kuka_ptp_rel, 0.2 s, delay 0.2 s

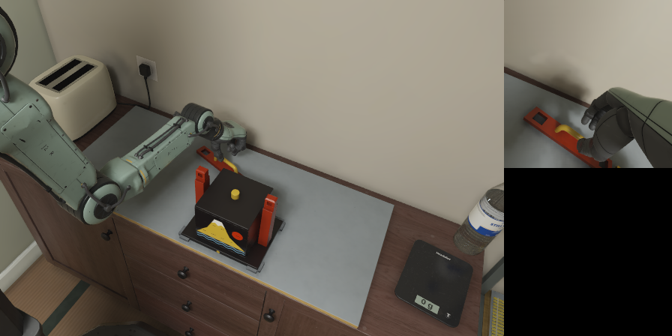R joints 9 9 84 -7 -55 11, 647 -94 894, 3 -1 -100, 95 -32 4, 28, tips 19 33 149, 31 79 150, 8 80 149, -14 49 80. Torso joints 820. Base. Camera -177 -501 1798, 64 25 -72, 42 -90 7

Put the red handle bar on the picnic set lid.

PTP_REL {A1 0.01, A2 0.15, A3 -1.63, A4 -0.15, A5 1.49, A6 0.26}
GRIP(27.9)
